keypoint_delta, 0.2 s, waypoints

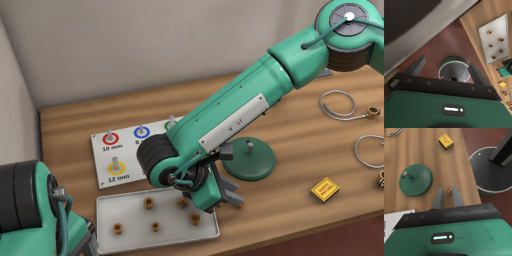R 88 730 484, 66 73 17, 25 1 -97, 22. L -163 539 208, 0 100 0, 49 0 87, 110. Camera 783, 0 74 67, 100 0 0

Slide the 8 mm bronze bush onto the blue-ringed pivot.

R497502515514498474500498471 L500500500500500501500500501
